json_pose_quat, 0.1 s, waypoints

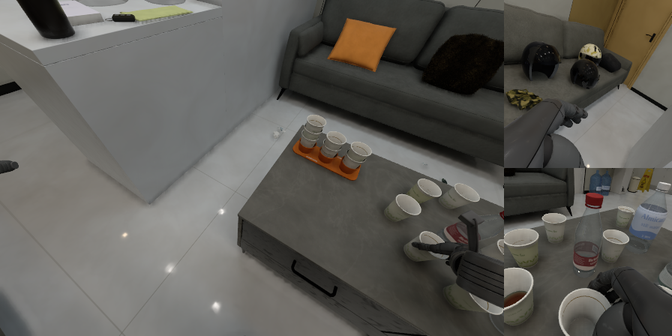R 403 -583 523, 47 -7 -88, -15 -99 0, 63, tips 15 7 125, 21 85 126, 4 84 125, -12 80 122, -27 82 109. L 500 321 824, 80 22 -56, 27 -96 0, 96, tips 15 12 123, 21 -106 124, 4 -106 125, -13 -107 122, -28 -104 102. Base. Camera 327 -16 1029, 61 -15 -78, -14 -99 7
{"right": {"position": [0.403, -0.583, 0.523], "rotation": [0.018, 0.967, -0.075, 0.242], "gripper": 0.063, "thumb": [0.015, 0.007, 0.125], "index": [0.021, 0.085, 0.126], "middle": [0.004, 0.084, 0.125], "ring": [-0.012, 0.080, 0.122], "little": [-0.027, 0.082, 0.109]}, "left": {"position": [0.500, 0.321, 0.824], "rotation": [0.064, -0.875, -0.119, -0.464], "gripper": 0.096, "thumb": [0.015, 0.012, 0.123], "index": [0.021, -0.106, 0.124], "middle": [0.004, -0.106, 0.125], "ring": [-0.013, -0.107, 0.122], "little": [-0.028, -0.104, 0.102]}, "base": [0.000, 0.000, 0.000]}

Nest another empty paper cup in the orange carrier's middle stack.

{"right": {"position": [0.412, -0.581, 0.564], "rotation": [0.018, 0.967, -0.071, 0.244], "gripper": 0.060, "thumb": [0.015, 0.009, 0.125], "middle": [0.004, 0.082, 0.125]}, "left": {"position": [0.500, 0.321, 0.825], "rotation": [0.063, -0.875, -0.119, -0.465]}}
